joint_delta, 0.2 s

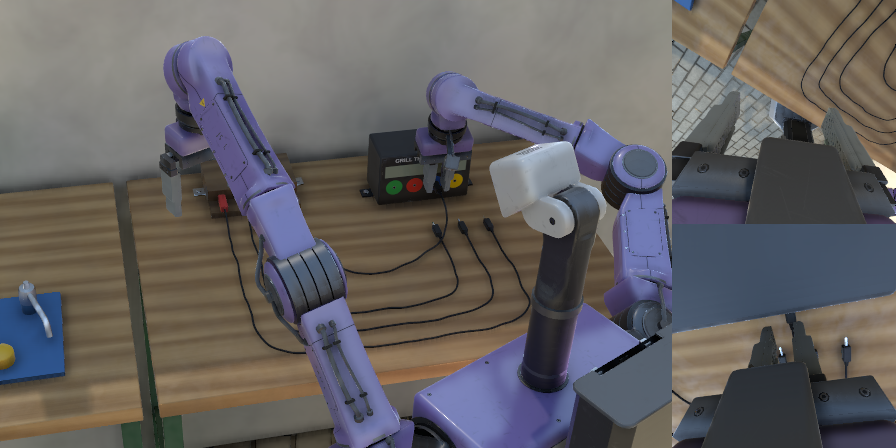R joints 123 44 70 77 -40 -113 90, 600 -306 67, 16 -8 -98, -41 -91 0, 22. L joints 147 3 15 32 54 -154 72, 543 224 284, 0 0 -100, 0 -100 0, 94. Torso joints 482. Base. Camera -641 915 1227, 63 -50 -59, -61 -79 3

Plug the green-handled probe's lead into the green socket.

R530501498583525493581500 L502500499506492510492500 T501 B500500500
